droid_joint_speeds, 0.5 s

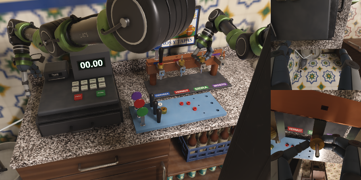R joints 8 41 54 38 -109 74, 681 -237 1076, 0 0 -100, 27 -96 0, 28, tips 0 -22 128, 12 23 130, -12 23 130. L joints 35 63 24 -29 -116 -48, 581 628 1149, 0 0 -100, -99 12 0, 126, tips 0 75 145, 12 -74 147, -12 -74 147. Torso joints 825. Base. Camera -289 327 1687, 79 -15 -60, -21 -98 -4

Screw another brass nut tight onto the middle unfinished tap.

[-0.01, -0.44, 0.75, -0.12, 0.93, 1.68, 0.92, 0.000, 0.014, -0.007, 0.000, -0.014, -0.005, 0.000, -0.013, -0.005, 0.00, 0.00, 0.00, 0.00, 0.00, 0.00, 0.00, 0.000, 0.000, 0.000, 0.000, 0.000, 0.000, 0.000, 0.000, 0.000, 0.000, 0.000, 0.000, 0.000]
